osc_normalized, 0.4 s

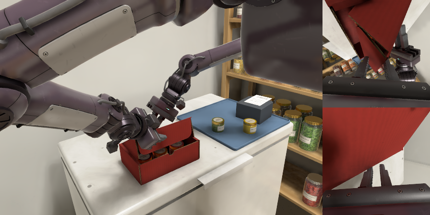R 548 88 932, 7 66 -75, 7 74 67, 16. L 418 121 996, 38 -75 -55, 82 0 57, 35. Base. Camera -151 459 1363, 78 -48 -40, -55 -84 -6

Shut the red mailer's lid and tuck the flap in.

[0.000, 0.000, 0.000, 0.000, 0.000, 0.000, 0.72, -0.077, -0.001, -0.158, 0.007, -0.137, -0.004, 0.31, 0.000, 0.000, 0.000]
